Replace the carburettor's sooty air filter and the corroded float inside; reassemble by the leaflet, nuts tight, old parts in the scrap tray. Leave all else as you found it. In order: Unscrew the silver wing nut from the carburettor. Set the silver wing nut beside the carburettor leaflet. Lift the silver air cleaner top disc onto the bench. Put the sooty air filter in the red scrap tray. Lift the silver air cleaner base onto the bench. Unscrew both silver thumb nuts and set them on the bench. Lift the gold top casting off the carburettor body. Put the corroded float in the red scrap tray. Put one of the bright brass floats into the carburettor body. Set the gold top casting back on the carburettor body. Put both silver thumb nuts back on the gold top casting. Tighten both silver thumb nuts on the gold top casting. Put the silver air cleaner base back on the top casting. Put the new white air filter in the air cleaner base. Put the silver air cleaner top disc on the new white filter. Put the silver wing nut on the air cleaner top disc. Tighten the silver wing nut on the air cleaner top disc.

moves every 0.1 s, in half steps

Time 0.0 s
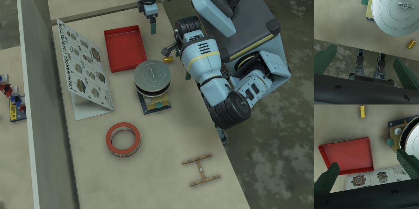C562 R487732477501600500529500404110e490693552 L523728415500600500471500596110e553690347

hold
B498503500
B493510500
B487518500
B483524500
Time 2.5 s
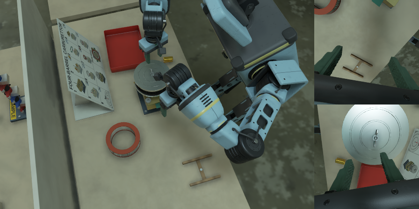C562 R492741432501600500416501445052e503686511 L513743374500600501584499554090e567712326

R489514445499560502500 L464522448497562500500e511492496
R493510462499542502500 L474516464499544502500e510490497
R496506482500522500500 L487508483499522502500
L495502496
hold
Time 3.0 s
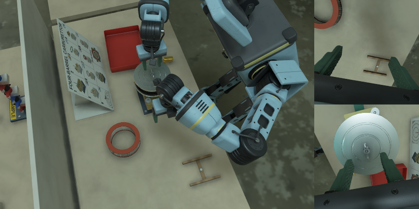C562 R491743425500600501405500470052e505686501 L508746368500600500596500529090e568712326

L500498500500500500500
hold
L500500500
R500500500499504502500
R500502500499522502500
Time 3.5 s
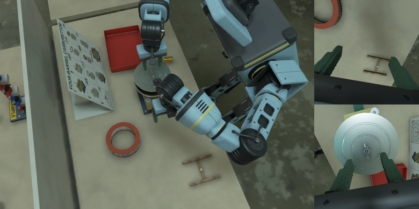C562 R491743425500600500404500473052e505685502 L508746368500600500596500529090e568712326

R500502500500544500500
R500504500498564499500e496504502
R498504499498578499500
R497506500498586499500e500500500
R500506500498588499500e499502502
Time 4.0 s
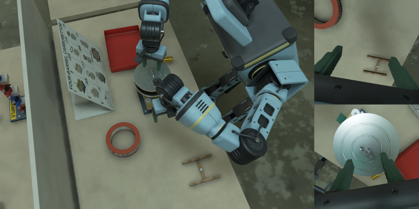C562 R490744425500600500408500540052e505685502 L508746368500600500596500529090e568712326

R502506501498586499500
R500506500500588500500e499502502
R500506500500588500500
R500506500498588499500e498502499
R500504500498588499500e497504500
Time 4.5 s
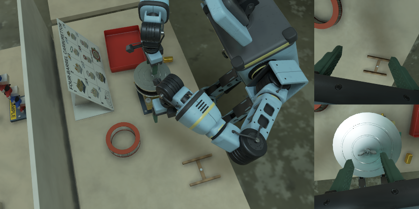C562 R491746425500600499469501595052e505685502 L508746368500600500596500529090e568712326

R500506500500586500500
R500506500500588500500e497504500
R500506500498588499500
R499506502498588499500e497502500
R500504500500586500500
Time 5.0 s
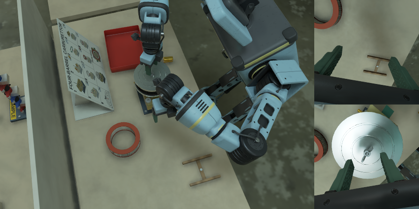C562 R490747425500600499550500587052e504685502 L508746368500600500596500529090e568711326

R500506500500586500500
R500506500498586499500
R500504500498576499500
R500506500500564500500
R500520500500542500500
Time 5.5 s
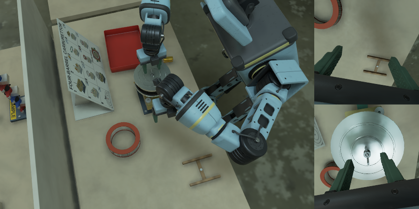C562 R490749425500600500593500537052e508681501 L508746368500600500596500529090e568711326

R500534500500522500500
R499538502500510500500
R500532500500502500460
R500518500500500500460
R500506500500500500460
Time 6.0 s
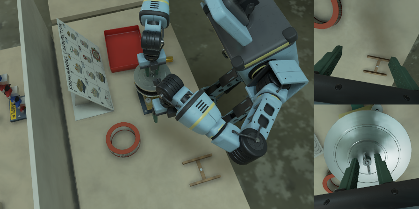C562 R491757425500600500596500527030e506683500 L508746368500600500596500529090e568711326

R500500500500498500470
hold
hold
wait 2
R498500499500454500500
R498500499500408500500
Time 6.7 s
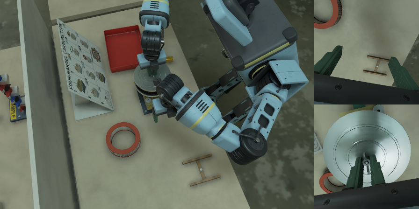C562 R491757425500600500591500541014e505685500 L508746368500600500596500529090e568711326

R498500499500392500500
R498500499500390503500
R498500499500390503500
R498500499502392501500
R498500499500392500500
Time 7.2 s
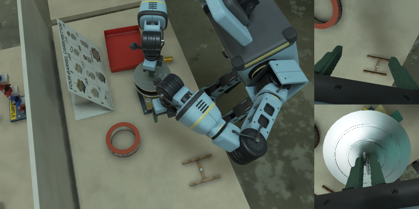C562 R491757425500600500512500599014e500693502 L508746368500600500596500529090e568711326

R498500499500398500528
R498500499500438500500e497506500
R500502500500480500500
R501500498
R503498502
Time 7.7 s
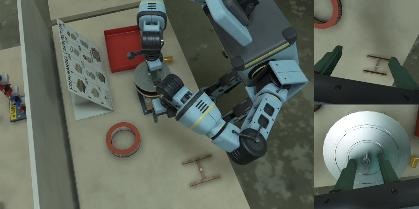C562 R490757425500600500464500593042e499695503 L508746368500600500596500529090e568711326

R510498520
R517496537
R511496543
R498500536
R480502527
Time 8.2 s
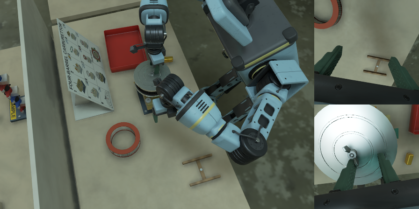C562 R493756432500600499464501593042e498694511 L508746368500600500596500529090e568711326

R469500519
R460500503
R455500487
R463502473
R480500466
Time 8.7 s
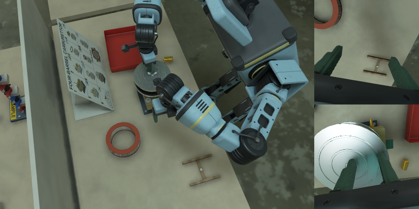C562 R485756434501600500464501593042e497696509 L508746368500600500596500529090e568711326

R504500468
R520500473499500502500
R532500484
R542502496
R544502515
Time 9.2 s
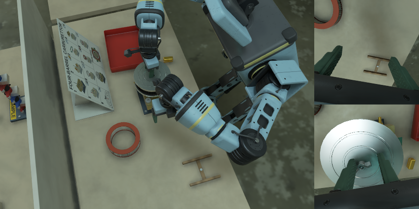C562 R489756428499600500464500593042e498696505 L508746368500600500596500529090e568711326

R534500528
R512500534
R493500532
R477500525
R465500514
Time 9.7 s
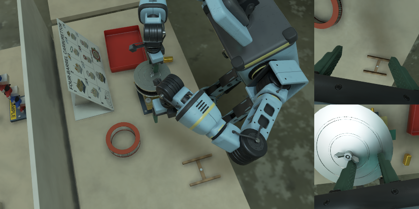C562 R491756435500600499463501593042e498695512 L508746368500600500596500529090e568711326

R457500498
R454500481
R469502472
R488502466
R509500467
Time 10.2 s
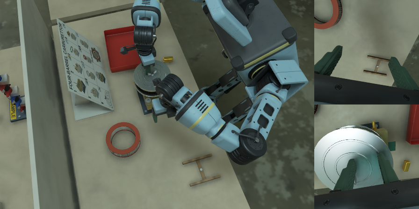C562 R483757431501600500464500593041e497697507 L508746368500600500596500529090e568711326

R525498473
R535500489e506488495
R542500504e506486509
R539500521e503486522
R526500532
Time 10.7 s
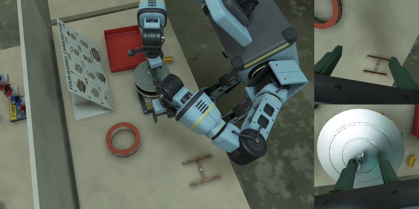C562 R492756429500600500464500593042e498695507 L508746368500600500596500529090e568711326

R508500533
R487502531
R472500521
R460500510
R456500492
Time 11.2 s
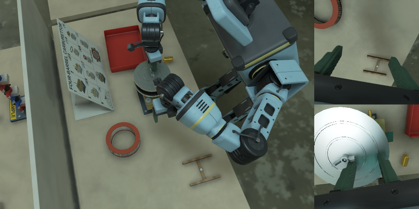C562 R490756435500600500463500593042e498695513 L508746368500600500596500529090e568711326

R461500476
R475500467
R496500465
R514500471
R528500479
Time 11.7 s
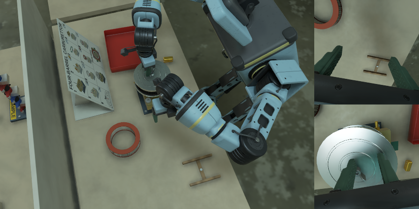C562 R484756429500600500464500593041e498697505 L508746368500600500596500529090e568711326

R538500493
R541500505
R521500498
R500500483
R493502482
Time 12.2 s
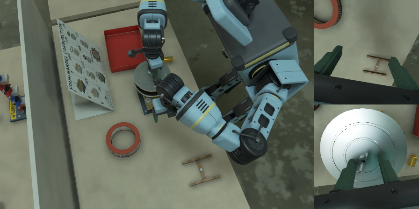C562 R491756426500600499464500593042e498696504 L508746368500600500596500529090e568711326

hold
R500500500
R502498501500500500460
R500500500500500500460
R500500500500500500467
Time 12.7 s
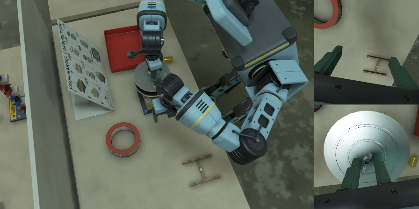C562 R491756425500600500464500593019e498696503 L508746368500600500596500529090e568711326

hold
R500500500
hold
R500500500500492500500
R500498500500454500500
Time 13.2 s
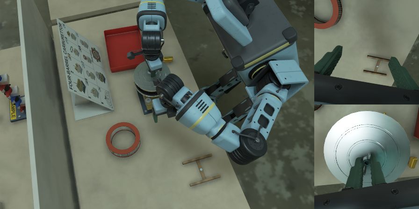C562 R491756425500600500457500590015e498696503 L508746368500600500596500529090e568711326

R500496500502414501500e496510499
R500496500502398501500
R501496498502402501500
R500498500500438500500
R500500500500478500500
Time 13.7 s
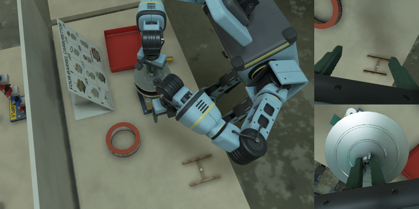C562 R490756425500600500407500538015e497700503 L508746368500600500596500529090e568711326

R500500500
R500500500
R499496502
R496476502500498500500
R489456504500496500500
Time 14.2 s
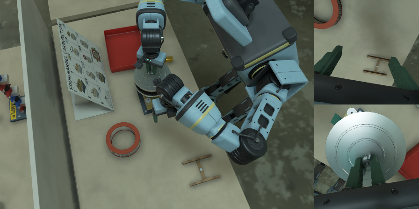C562 R490752426500600500407500536015e497699503 L508746368500600500596500529090e568712326

R471456513500488500500
R449472522500476500500
R425498531500466500500
R412520535500462500500
R414542536500462500500e486532519
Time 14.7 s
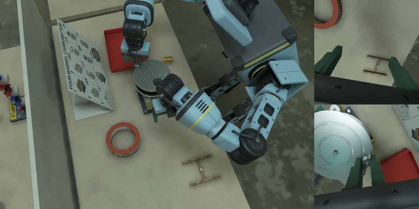C562 R472751433501600500400501510015e495702507 L508746368500600500596500529090e568711326

R424560533500464503500
R435578527500470503500
R447588521500476500500
R454594518500480500500
R458592516499482502500
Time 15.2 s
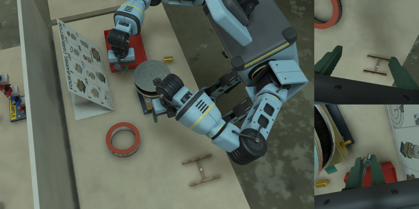C562 R458771440501600500401501486015e491715510 L508746368500600500596500529090e568711326

R461596516499484502500
R465596514499486502500
R467596511502486501500
R472592507502488501500
R484574505499492502500
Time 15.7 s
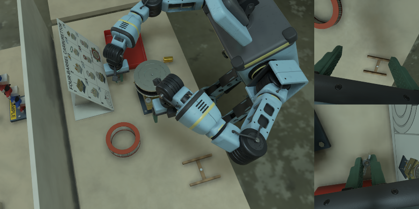C562 R448800444501600500404501472015e490730508 L508746368500600500596500529090e568711326

R495552504e498522496
R499536502
R501524498
R501510498
R500504500
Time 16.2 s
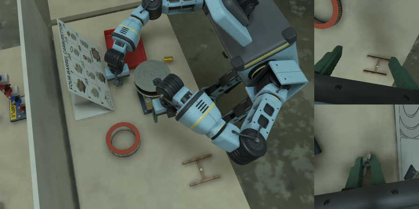C562 R448808444500600499404500471015e490734507 L508746368500600500596500529090e568712326

hold
hold
R500500500500500500537
hold
hold
hold
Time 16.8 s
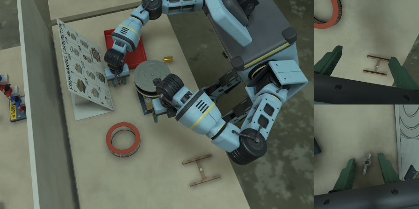C562 R448808444500600499404500471043e490734507 L508746368500600500596500529090e568712326

hold
hold
R500494500 L499500504
R504474501 L495504521502500501500
R510448500500500500538 L488508541
R519422501 L481512563504500501500
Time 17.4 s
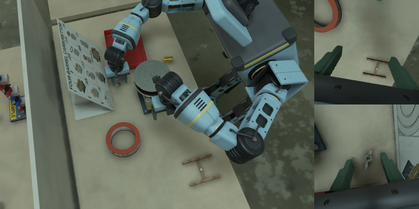C562 R449802444500600499404499471052e490731509 L507747372500600501596500529090e566712327

R528406503498500499500 L476516579506500502500e455500531
R535400503 L474518585506500502500e453494537
R538400503497500498500 L473518587506500502500
R542402504 L474516585506500502500
R546404504 L476516579506500502500
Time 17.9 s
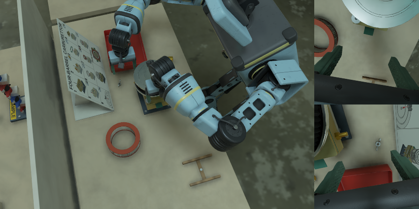C562 R458774445500600497404499471090e491717517 L500751395498600506596500529090e552712338

R555410503497500498500 L482512561
R564416505e513454527 L488508543503500502500
R578438505495500496500e513458529 L493504522
R586460504495500496500
R576478504495500496500
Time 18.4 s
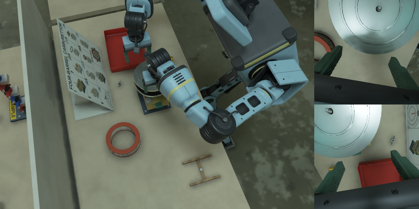C562 R474755445501600493404499471090e494705525 L497753405497600508596500529090e547712343

R555492503
R529498501
hold
hold
hold
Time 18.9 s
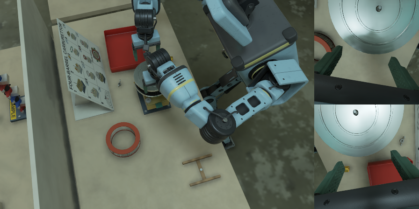C562 R484753446502600492404500471090e494705527 L497753405497600508596500529090e547712343

R500518500 L500516500501500498500
R502534501498500499500 L500530500
R500534500 L500528500
R500524497 L499520504e500500500
R503512492 L498512509e496498505
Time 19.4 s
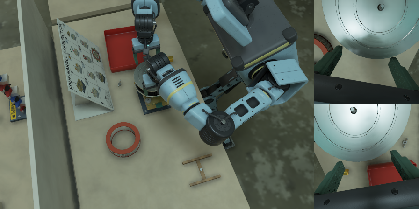C562 R484760446503600491404500471090e493708527 L497759406498600509596499529090e547715343

R504504491 L497502510
R502500491 L498500506
R502500494
hold
hold
R503500492 L497500508
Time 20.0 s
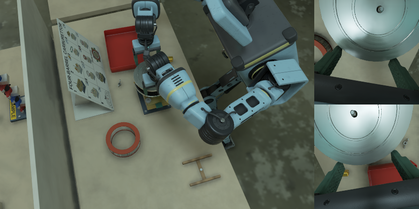C562 R485760445503600492404500472090e493708526 L497759406498600508596499529091e546715344

R504500488 L496500512
R506500485 L495500516
R506500482 L494500518
R507490480 L493492520
R507474480 L495476521
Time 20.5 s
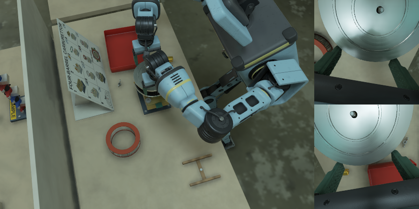C562 R485760445502600494404500472091e493707525 L496759407500600506596499529092e545714345

R517464483 L502462524
R531466488 L516464529
R550474492 L534472535
R570480497 L553478539
R579486501 L562482543
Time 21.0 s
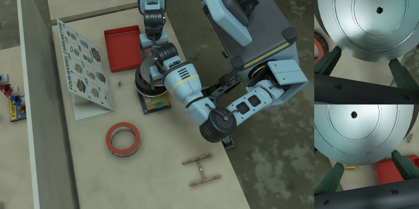C562 R495752447502600495404500472092e495703527 L506752410499600505596499529092e547711344

R582490503 L567486544
R582494503 L567492544
R582498503 L567496544
R583500502 L568498543
R583500502 L568498543
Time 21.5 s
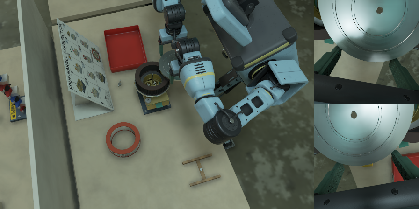C562 R515752453501600495404500472092e497701531 L526751416499600504596500529092e550709341

R579508504 L565504543
R575520503 L561516542
R561536498 L547534537
R542554491 L527554530512502501500
R523566485 L509566524
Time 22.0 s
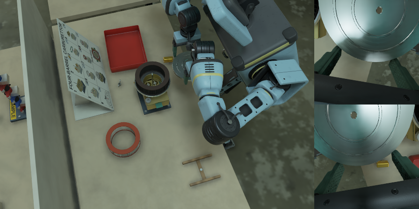C562 R529763458501600495404500473092e496702531 L540762420499600505596499529092e549711342

R511570481492496497500 L500572520
R507572480 L496572519
R507572480 L495572521
R507572480 L495572521
R505570479 L493572520
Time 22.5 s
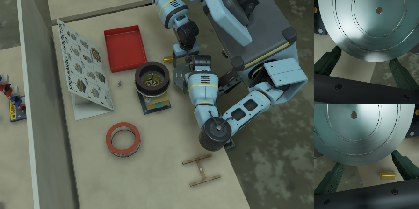C562 R529783458501600496404500472092e492714527 L541782420500600505596499529092e547724341

R505572479 L493574520
R505572479490498497500 L495574521
R505566479 L495568521
R504558478 L495560521
R504546478 L493546520
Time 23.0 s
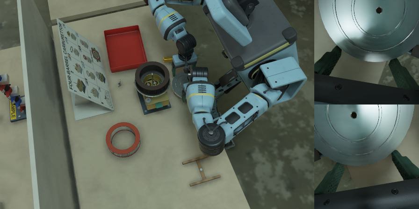C562 R530802458502600496404500472092e490728525 L541801420500600505596498530092e546737341

R504530478 L492532521
R505520479490498497500 L493522522
R507518478 L495518521
R505512476 L495512521
R505504476
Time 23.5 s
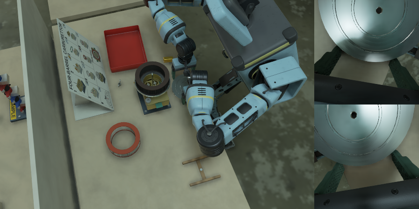C562 R530808458501600495404500472092e490732524 L541806420499600504596499530092e546741342

hold
L493504522510502503500
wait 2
R502502484490498497518 L496504512510502503518
R499498492 L496500505
R500478497 L498482493
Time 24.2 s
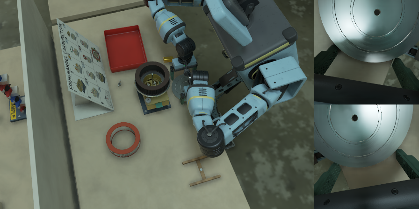C562 R530807457502600493404500471110e490733525 L541806421498600507596500529110e547742341

R496450499497500498460 L494458481503500500460
R487424491498500499460e504444508 L486446455500500500460
R477412483500500500460 L478444432498500499460
R473406480502500501460 L475444419497500498460
R471402481502500501467 L473444418494500498500
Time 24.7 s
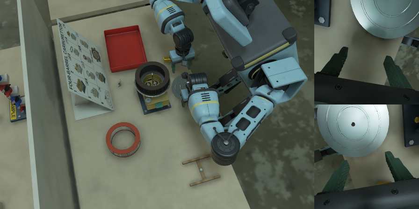C562 R525787454502600492404500471062e491719528 L536793407499600507596499529063e558732330

R471402481 L473444418494500498500
R470404480e512444497 L473442415494500498500e556462464
R466408475503500500500 L474444417494500498500
R458412469 L475446422496500499500
R444432461503500502500 L481458439496500499500
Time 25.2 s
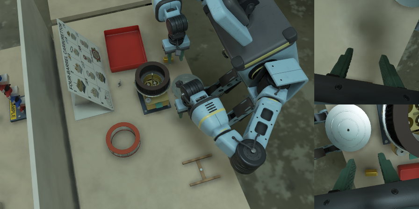C562 R515761448503600493404501471044e494706526 L529777385500600502596499529052e573724321

R428450452503500502500 L485470457
R420470446503500502500 L492486477
R415482443503500502500e501494441
R413488439503500502500
R413490439503500502500
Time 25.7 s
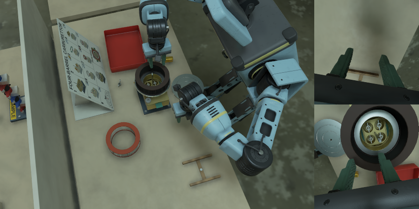C562 R496752435502600496404501471044e494704512 L527773379500600501596499529052e576723319

R415502443503500502500
R422512448502500504500
R438520459502500504500
R457522471
R476518485
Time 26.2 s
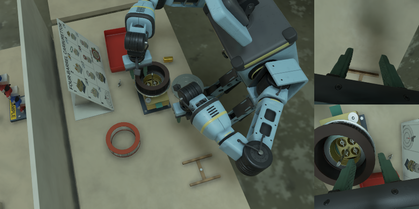C562 R476755421501600499404501471044e495708495 L527773379500600501596500529052e576723319

hold
hold
R500500500
R500502500
R500514503502500501500
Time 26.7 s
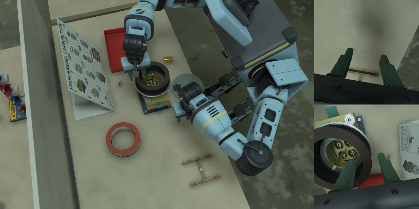C562 R475756420500600499404500471044e495708495 L527773379500600501596500529052e576723319

R502528507503502500500
R501532506
R500532503
R500530500
R500524500
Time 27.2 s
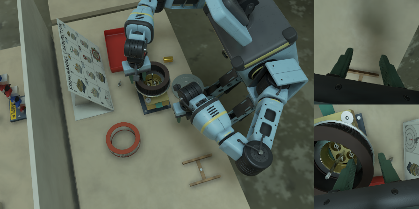C562 R475763421501600500404501472044e494712496 L527773379500600501596500529052e576723319

R500514500
hold
hold
R500500500500500500460
R500500500500500500460
R500500500500500500460
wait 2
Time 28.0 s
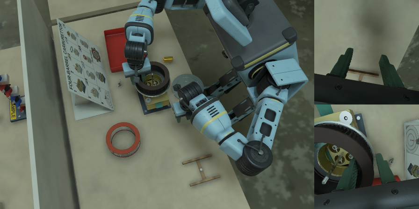C562 R475766421501600500404501472035e494713496 L527773379500600501596500529052e576723319

R500500500500500500472
hold
hold
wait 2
R499476504 L481494516
R494448511 L461488533
